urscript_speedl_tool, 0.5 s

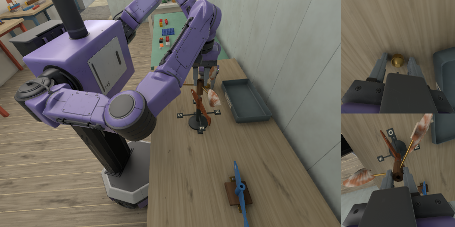R 78 368 511, 0 100 0, 100 0 -10, 25. L 159 587 774, 0 100 0, 88 0 -47, 48. Base. Camera 1402, -6 72 69, 100 8 0

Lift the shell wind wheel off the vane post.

speedl(in_tool([-0.036, -0.012, -0.138, 0.00, 0.00, 0.00]), a=5) # right
rq_move(255) # right
speedl(in_tool([-0.015, 0.005, -0.138, 0.00, 0.00, 0.65]), a=5) # left
rq_move(145) # left
set_base([0.000, 0.000, 0.000])
